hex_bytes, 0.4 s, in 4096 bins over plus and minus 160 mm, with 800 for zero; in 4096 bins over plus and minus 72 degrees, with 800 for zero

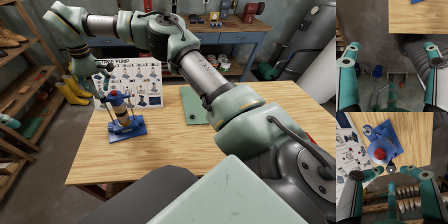R -278 353 428, 0 100 0, -66 0 -75, 42, tips 0 -29 147, 25 15 146, -25 14 146. L -411 244 136, 0 100 0, 82 0 57, 142, tips 0 82 147, 71 -41 147, -71 -41 147. Base. Head -35 48. Camera 639, 0 74 67, 100 0 0

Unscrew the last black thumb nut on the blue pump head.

80A7E8805800800800B4C800800800800800800800800800800800800800800800000800800800800800800800800800800800800800800
